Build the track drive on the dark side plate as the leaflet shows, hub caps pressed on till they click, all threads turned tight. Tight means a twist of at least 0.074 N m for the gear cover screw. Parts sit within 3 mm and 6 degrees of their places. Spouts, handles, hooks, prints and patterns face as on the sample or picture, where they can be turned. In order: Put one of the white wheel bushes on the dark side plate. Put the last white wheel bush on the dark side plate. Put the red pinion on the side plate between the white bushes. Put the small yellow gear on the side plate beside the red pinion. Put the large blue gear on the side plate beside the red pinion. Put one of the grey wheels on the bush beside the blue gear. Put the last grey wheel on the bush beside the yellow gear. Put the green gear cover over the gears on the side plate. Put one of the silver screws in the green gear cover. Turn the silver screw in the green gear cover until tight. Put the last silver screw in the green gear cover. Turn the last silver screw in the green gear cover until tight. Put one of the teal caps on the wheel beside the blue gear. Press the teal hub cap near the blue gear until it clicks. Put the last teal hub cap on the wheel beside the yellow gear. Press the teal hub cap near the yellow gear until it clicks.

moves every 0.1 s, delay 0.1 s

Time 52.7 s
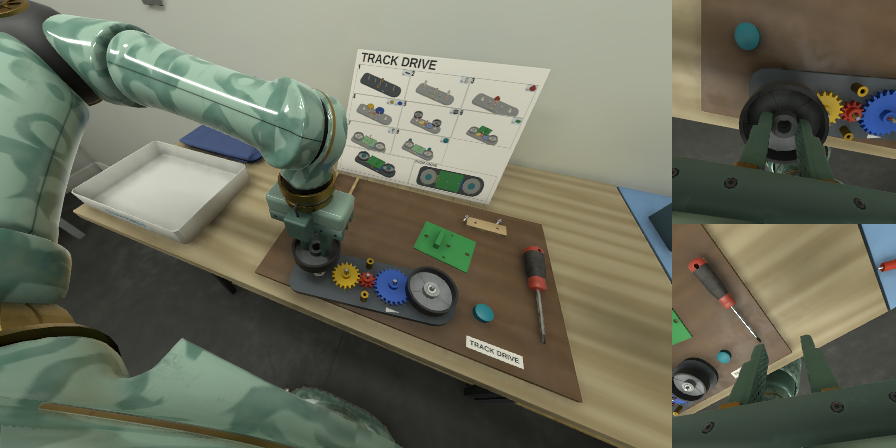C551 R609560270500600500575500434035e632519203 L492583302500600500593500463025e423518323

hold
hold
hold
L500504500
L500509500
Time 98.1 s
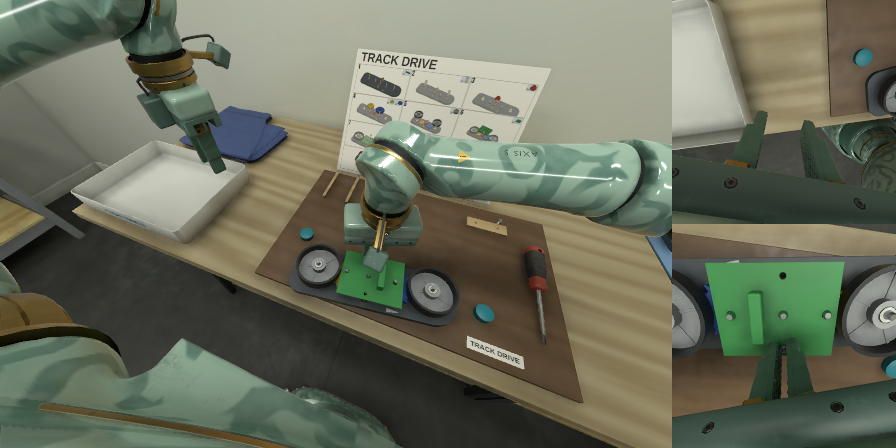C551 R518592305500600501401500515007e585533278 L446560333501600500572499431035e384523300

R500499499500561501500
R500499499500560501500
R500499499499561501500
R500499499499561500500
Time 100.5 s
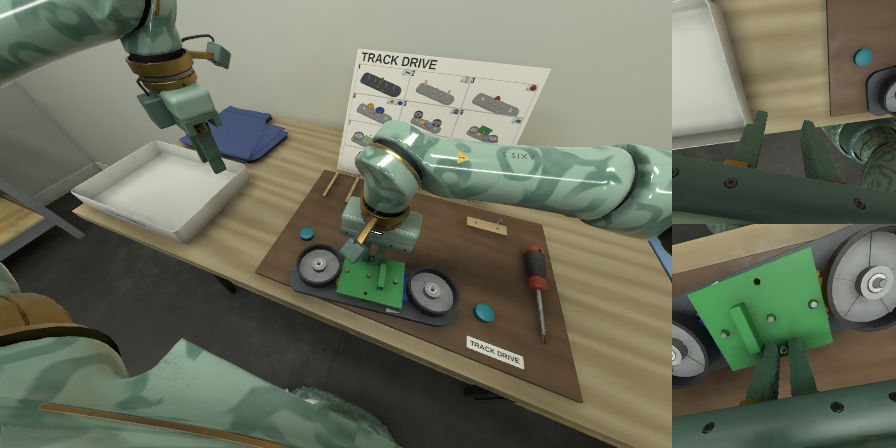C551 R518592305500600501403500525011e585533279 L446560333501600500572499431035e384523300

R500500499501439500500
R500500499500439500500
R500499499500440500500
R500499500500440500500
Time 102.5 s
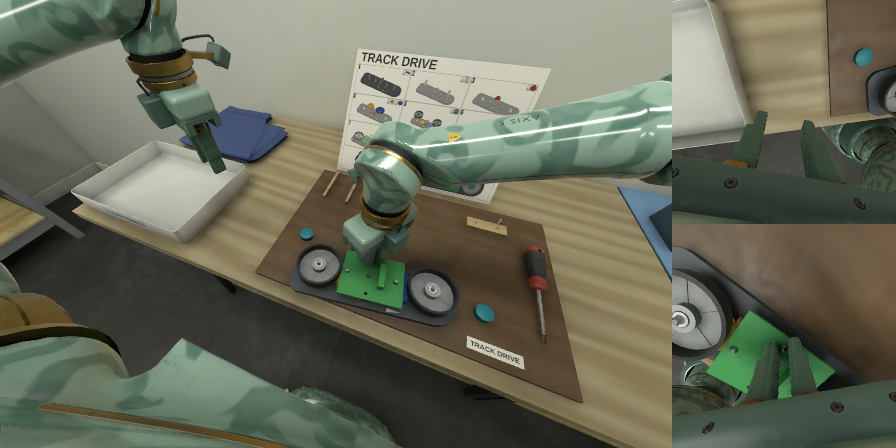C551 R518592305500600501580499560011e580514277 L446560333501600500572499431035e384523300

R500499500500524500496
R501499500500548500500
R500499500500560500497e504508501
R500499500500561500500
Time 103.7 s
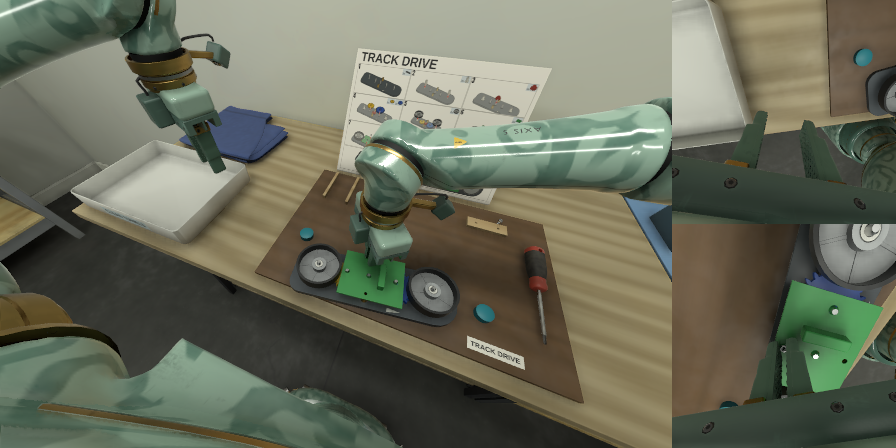C551 R518592305500600501513500401007e583521278 L446559333501600500572499431035e384523300

R500499499500560500500
R500499499500561500500
R500499499500561500500
R500499499500561500500
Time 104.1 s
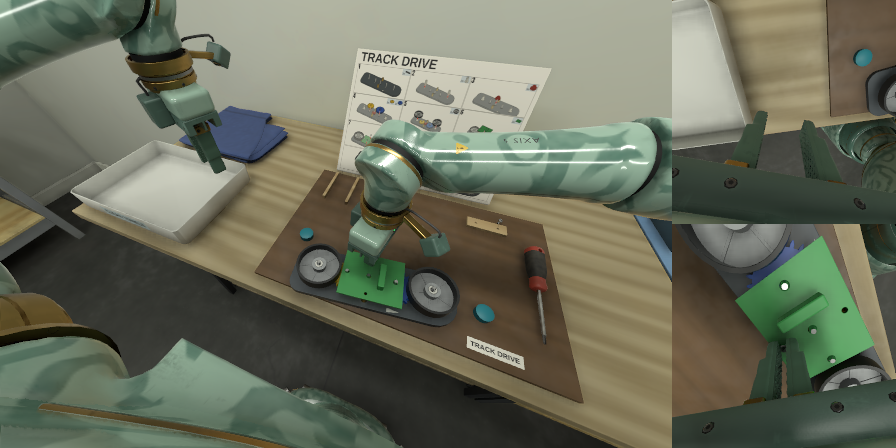C551 R518592305500600501433501426007e584526278 L446560333501600500572499431035e384523300

R500499499500561500500
R500499499500560501500
R500499499500560501500
R500499499500561500500
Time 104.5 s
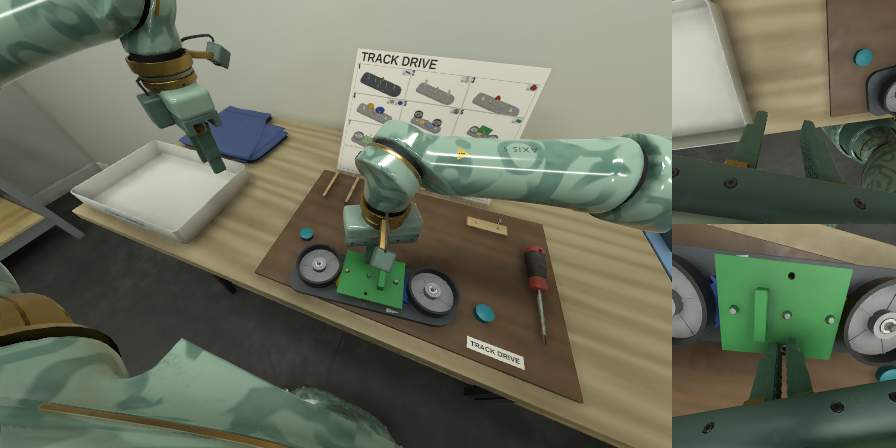C551 R518592305500600501400500504007e585531278 L446560333501600500572499431035e384523300

R500499499500561500500
R499499499500561500500
R499499499499561501500
R499499499499560501500
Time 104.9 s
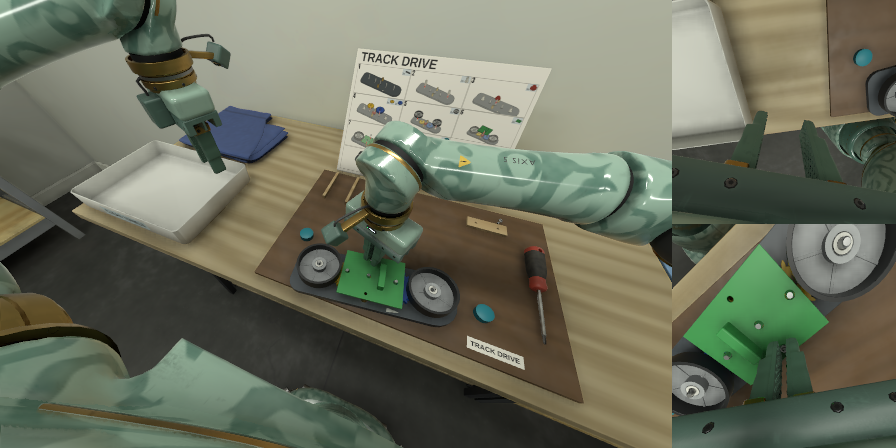C551 R518592305501600501439499579007e585537278 L446560333501600500572499431035e384523300

R500499499500560501500e499520499
R500499499500561500500
R499499499499561500500
R499499499499557501500
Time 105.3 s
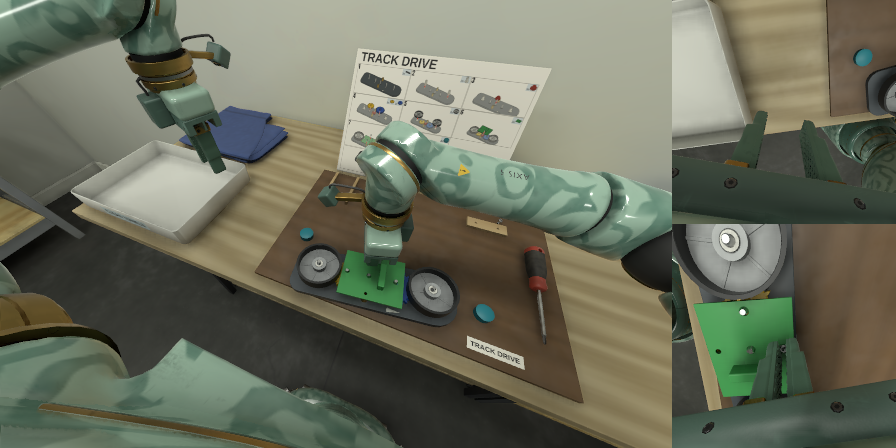C551 R518593305500600501521499598007e585545278 L446560333501600500572499431035e384523300

R499499499500536501500
R499499499500514500500
R499499499500502500500
hold
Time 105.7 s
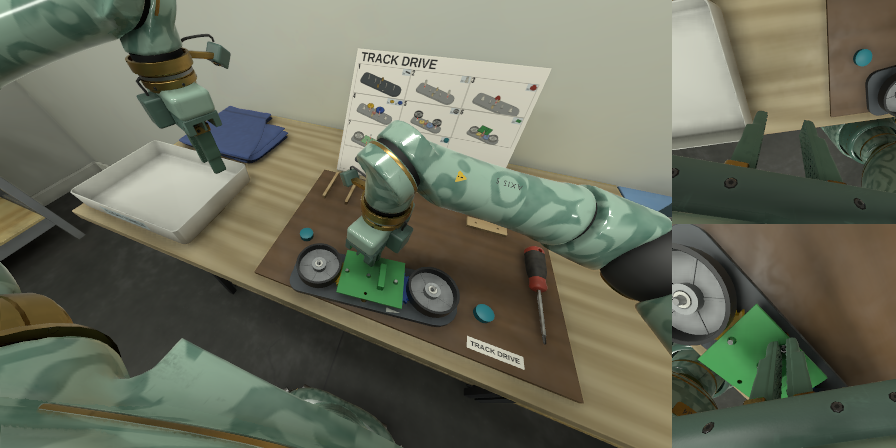C551 R518593305500600501569499573007e584549278 L446560333501600500572499431035e384523300

R499499499500496500505
R499499499500477500500
R500499499500456500500
R500500500500444500500
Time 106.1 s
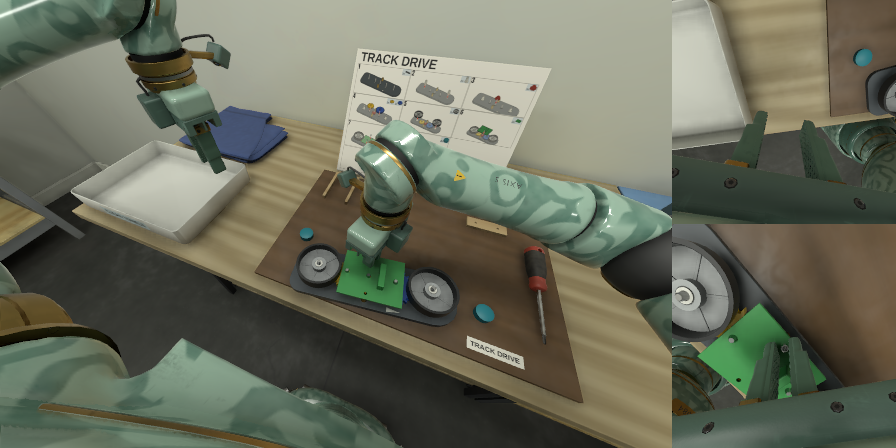C551 R518593304500600501560499580012e584548278 L446560333501600500572499431035e384523300

R500500500500442500500
R500499500500443500500
R500499499501443500500
R500499499501443500500
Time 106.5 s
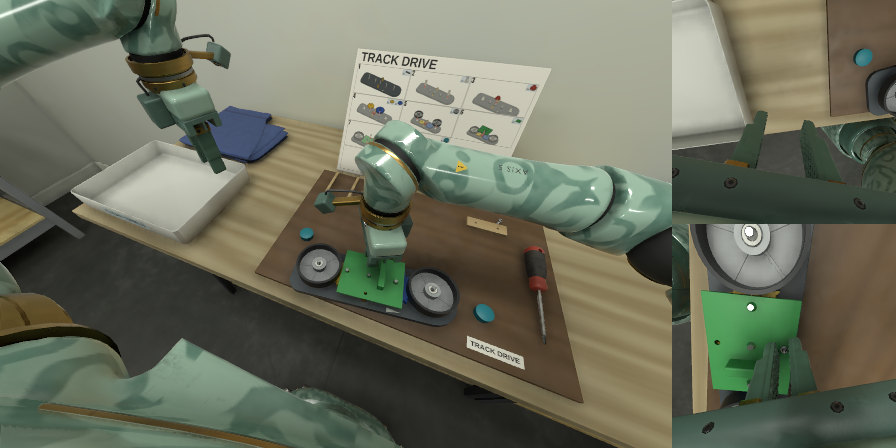C551 R518593305500600501483500599012e585541278 L446560333501600500572499431035e384523300

R500500499500443500500
R500500500500443500500
R500499500500443500500e499489500
R500499499500443500500
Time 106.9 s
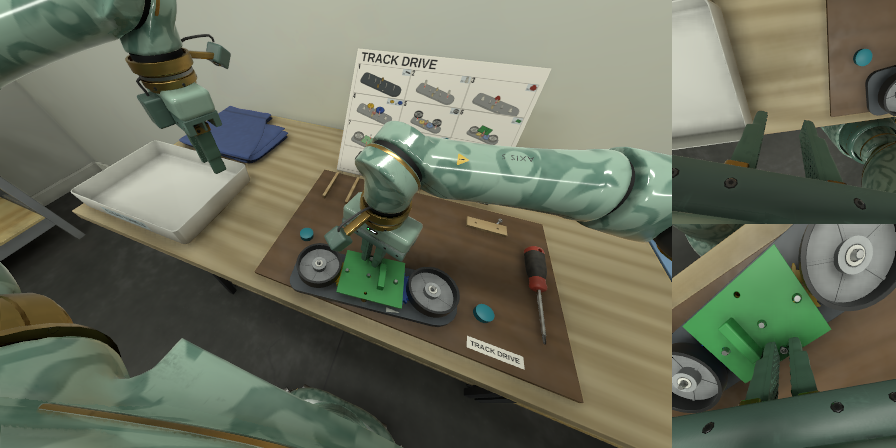C551 R518593305500600501416500555012e585534279 L446560333501600500572499431035e384523300

R500499499500443500500
R500500499501442500500
R500500500501442500500
R500499500500443500500
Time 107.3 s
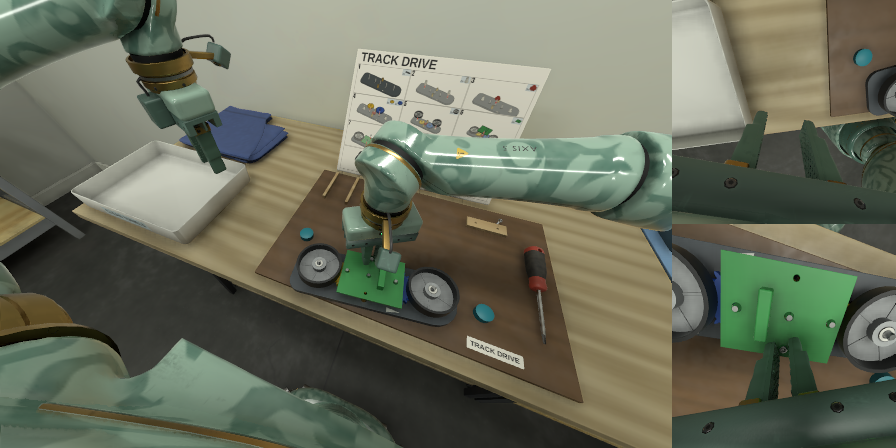C551 R518593305500600501403500475012e585529278 L446560333501600500572499431035e384523300

R500499499500443500500
R500499499500443500500
R500500499500443500500
R500499500500443500500
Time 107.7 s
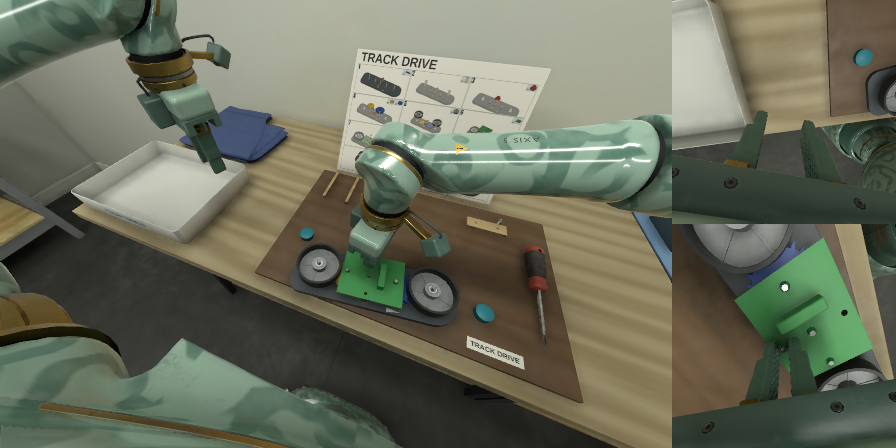C551 R518593304500600501452501412012e584524278 L446560333501600500572499431035e384523300

R500499500501446500500
R500499499501465500500
R500500499500486500500
hold
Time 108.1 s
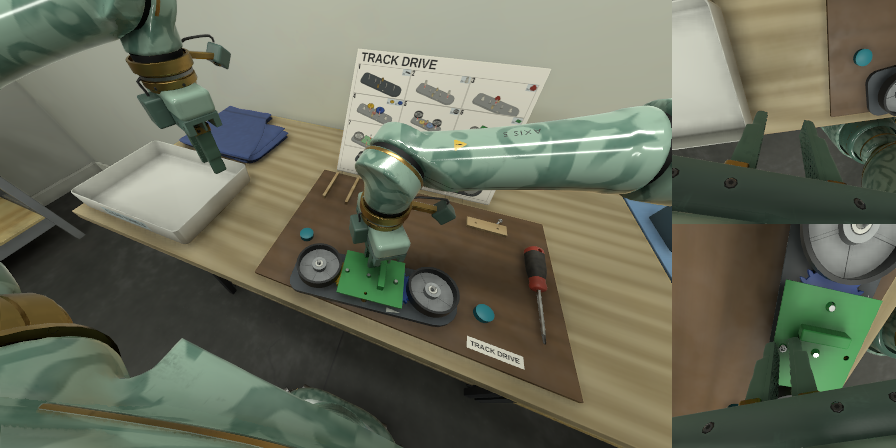C551 R518593304500600501520501402012e583521278 L446560333501600500572499431035e384523300

hold
R501499500500524500495
R501499501500548500500e503511501
R501499501500559500500
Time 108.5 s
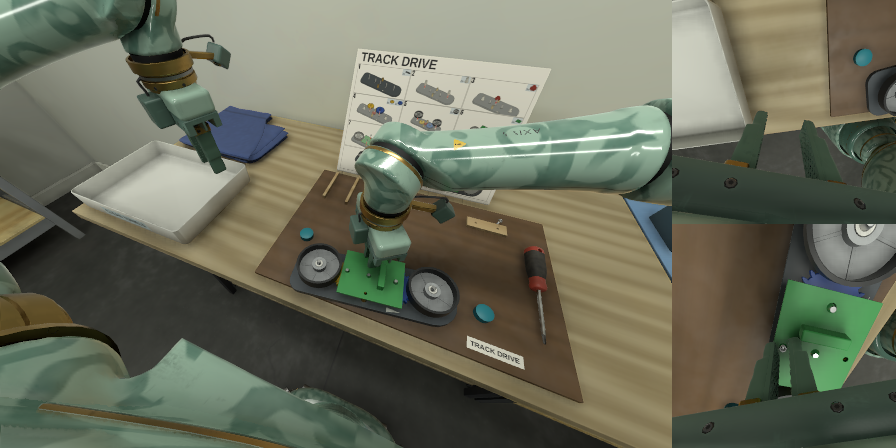C551 R518593305500600501511501401010e583521278 L446560333501600500572499431035e384523300

R500500500500559500500
R500500500500559500500
R500500500500560500497
R500500500500560500500
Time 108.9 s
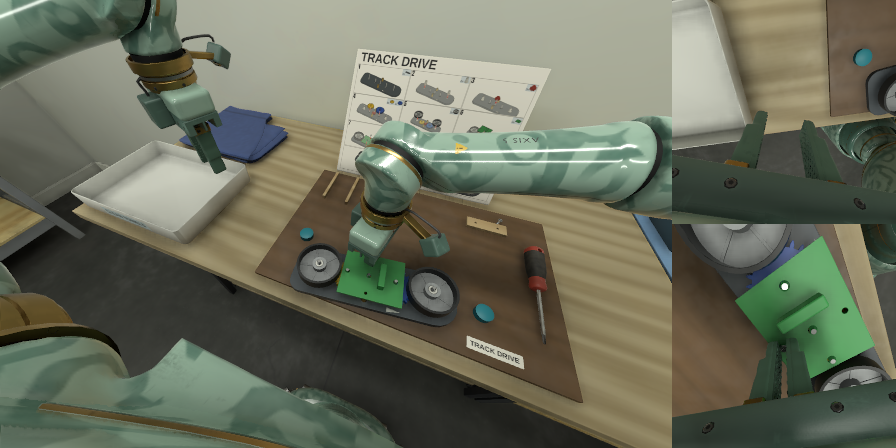C551 R518593305500600501433501426007e584526278 L446560333501600500572499431035e384523300

R500500500500559500500
R499500500500559500500
R499499500500559500500
R499499500500559501500
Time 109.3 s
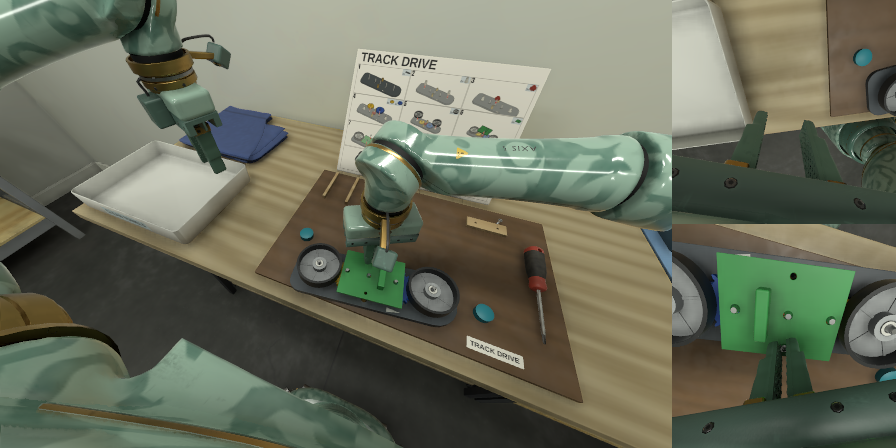C551 R518593305501600500400501502007e585531279 L446560333501600500572499431035e384523300

R499499500501560501500
R499499499500560500500e501518500
R499499499500555500500
R499499499500535501500
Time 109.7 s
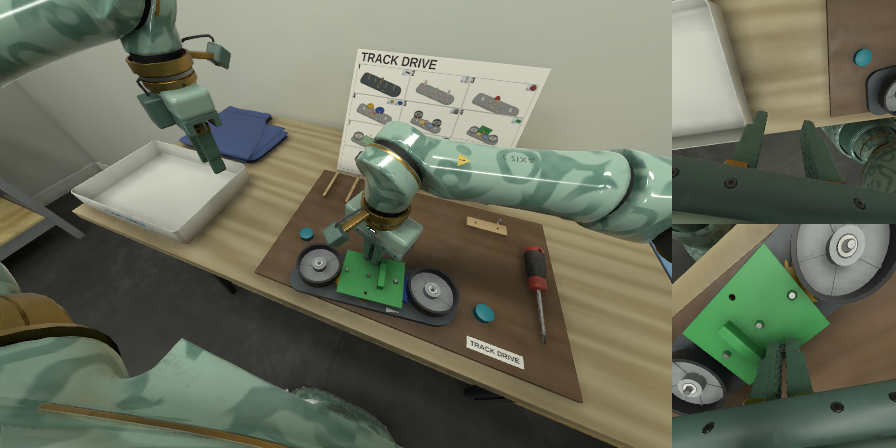C551 R518593305500600501436500577007e585537279 L446560333501600500572499431035e384523300

R499499499500514501500
hold
R499499499500500500500
hold
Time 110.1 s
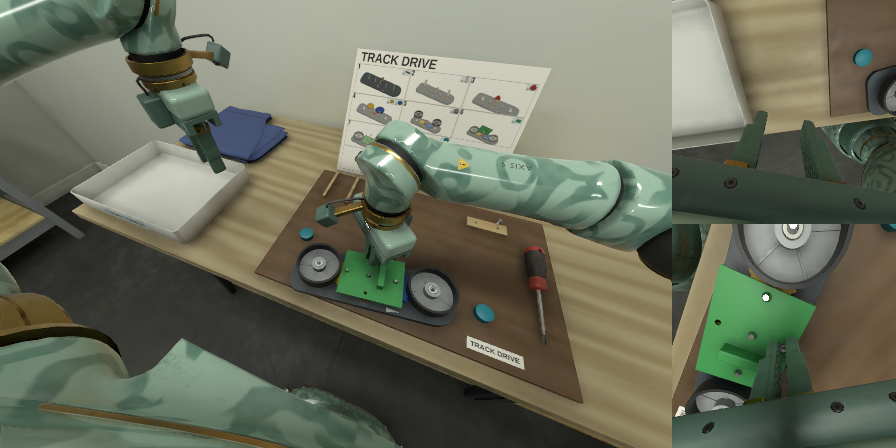C551 R518593305500600501463499593007e585539278 L446559333501600500572499431035e384523300

R499499499500496500505
R499499499500475500500
R499499500500457500500
R500500500500466500500
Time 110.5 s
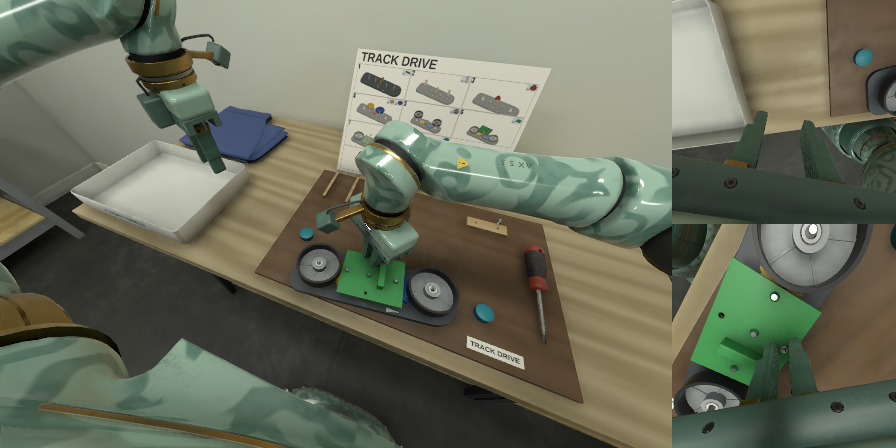C551 R518593305500600501444499583012e585538278 L446560333501600500572499431035e384523300

R500500499500486500500
hold
hold
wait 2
R500500500500500500488
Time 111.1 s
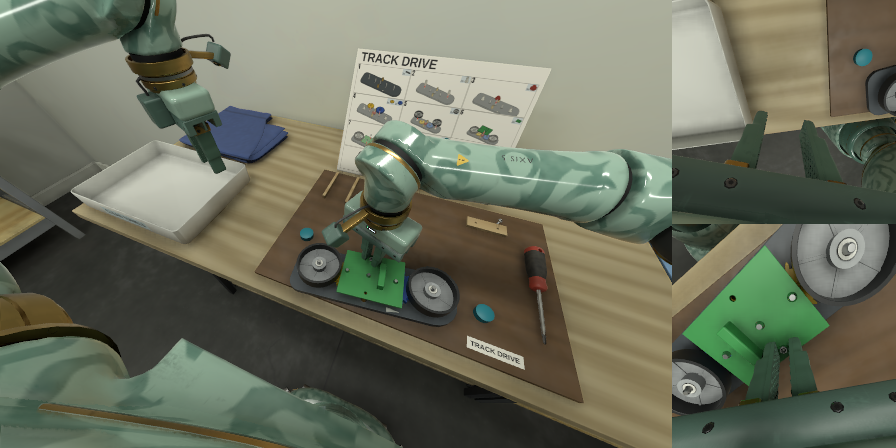C551 R518593305500600501427500569012e585536279 L446560333501600500572499431035e384523300

hold
hold
hold
R500500500500508500500
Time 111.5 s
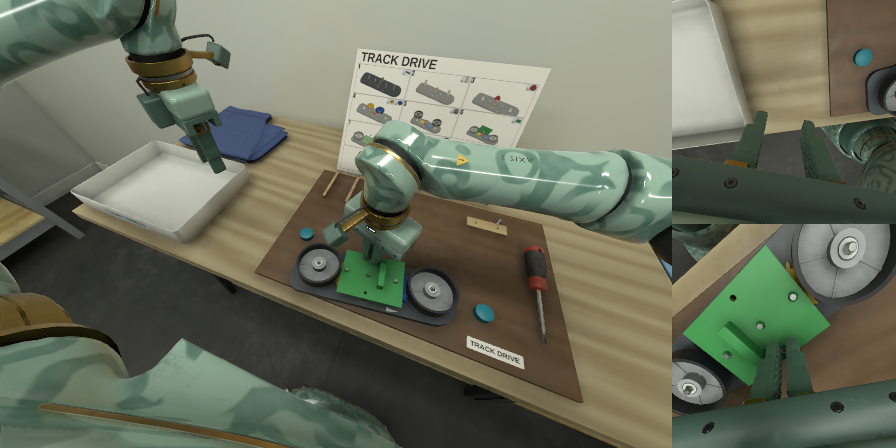C551 R518593305500600501427500569007e585536279 L446560333501600500572499431035e384523300

R501499500500522500500
R501499500500524500500
R501499500500514500500
hold
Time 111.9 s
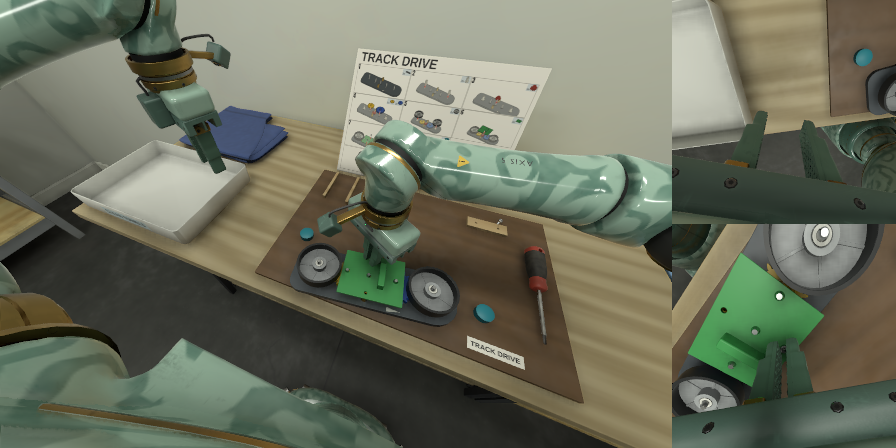C551 R518593305500600501446500584007e585537278 L446560333501600500572499431035e384523300

hold
R501500500500515500500
R501500500500527500500
R501500500500521500500
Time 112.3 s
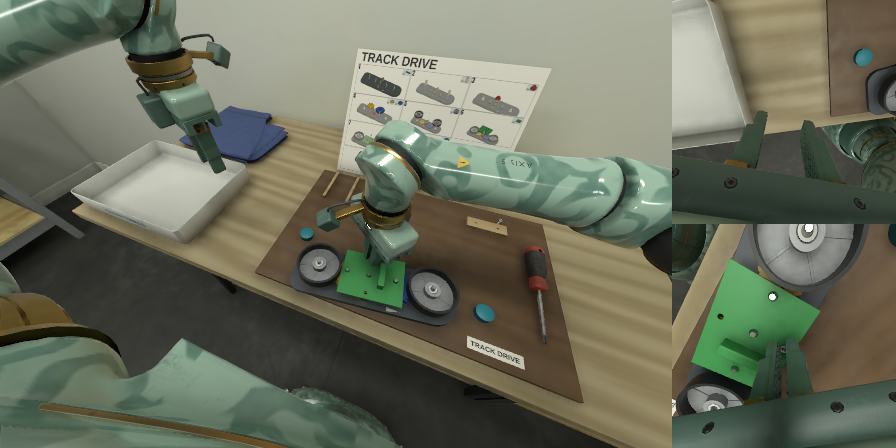C551 R518593305500600501459499591007e585538278 L446560333501600500572499431035e384523300

R500500500500508500500
hold
hold
R500500499500514500500
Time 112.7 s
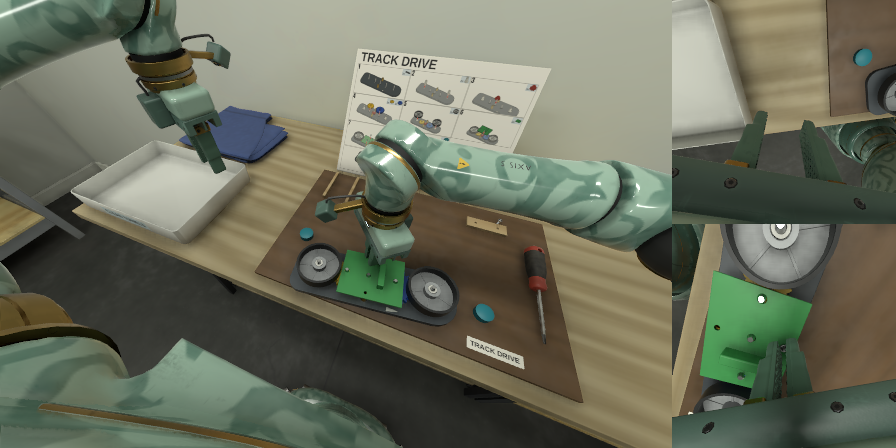C551 R518593305500600500471500596007e585540278 L446560333501600500572499431035e384523300

R500499499500527500500
R500499499500522500500
hold
hold
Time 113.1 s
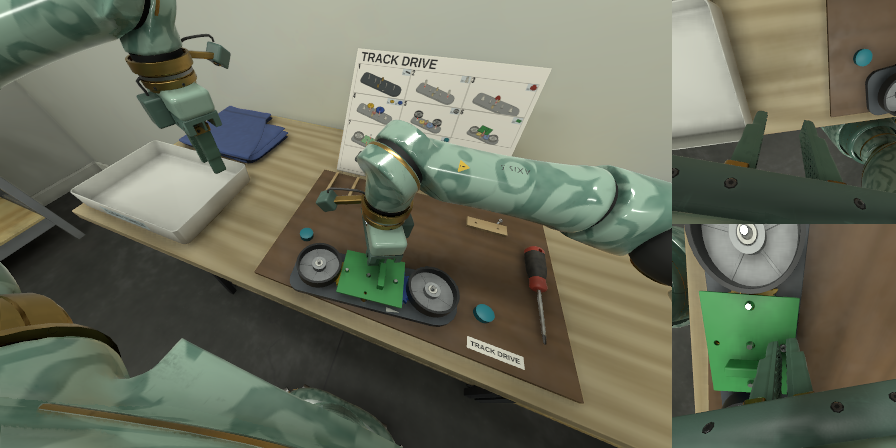C551 R518593305500600501497499600007e585542278 L446560333501600500572499431035e384523300

hold
R499499500500514500500
R499499499500527500500
R499499500500522500500
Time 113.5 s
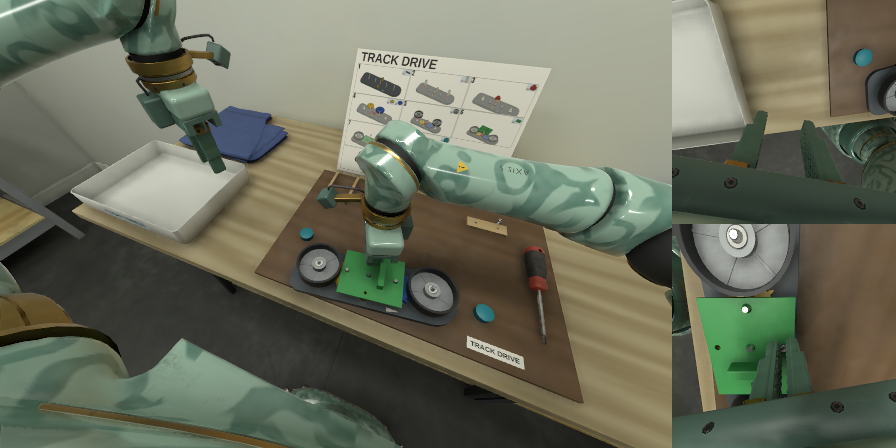C551 R518593305500600501510499600007e585542278 L446560333501600500572499431035e384523300

hold
hold
hold
R500500499500514500500
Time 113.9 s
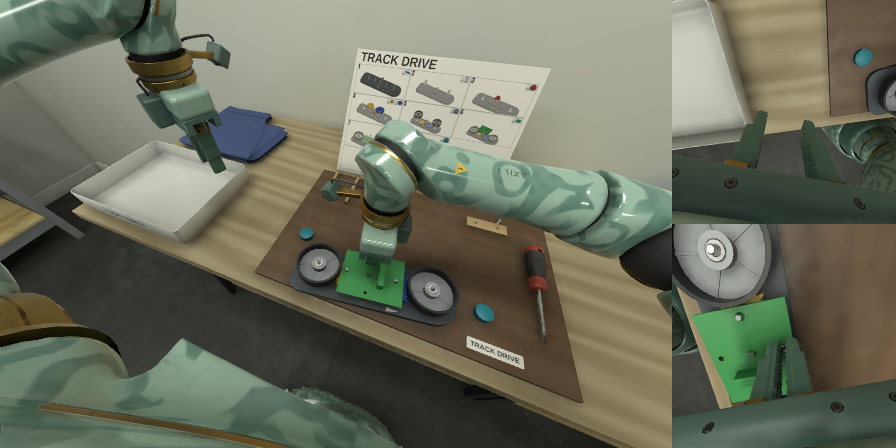C551 R518593305500600500523499597006e585544278 L446559333501600500572499431035e384523300

R500500499500527500500
R500500499500522500500
hold
hold
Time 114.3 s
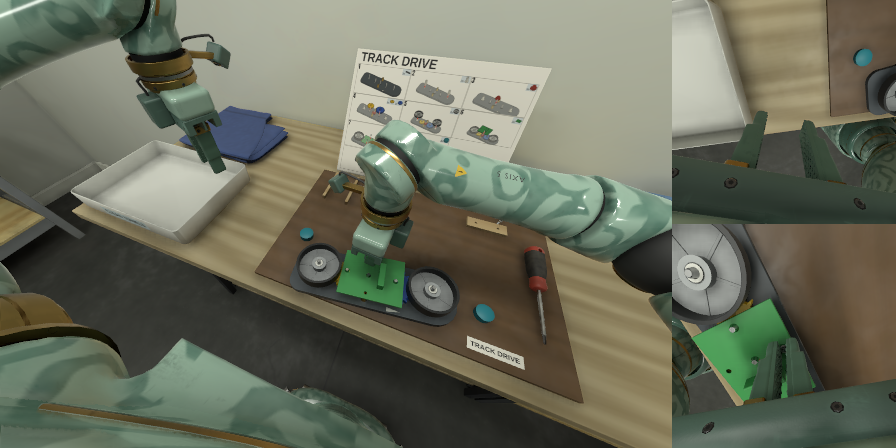C551 R518593305501600501547499588007e585546278 L446560333501600500572499431035e384523300

hold
R500500499500514501500
R500499499500527501500
R500499499500521500500
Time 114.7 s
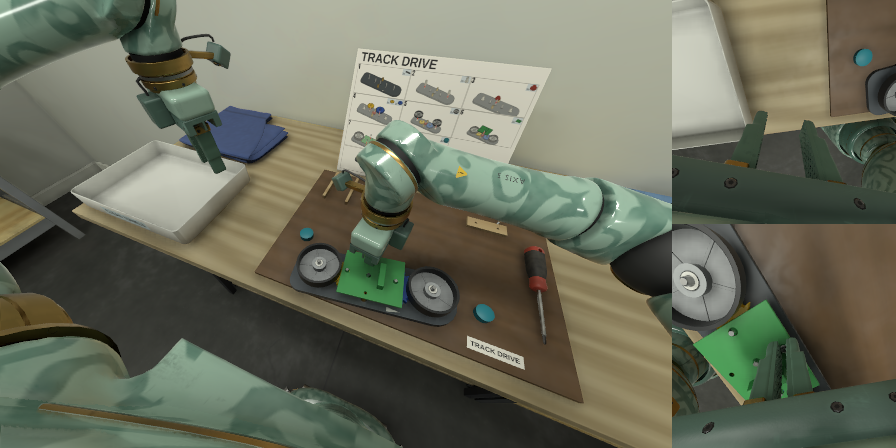C551 R518593305500600501558499581007e585546278 L446560333501600500572499431035e384523300

hold
R500499500500502500500
hold
hold
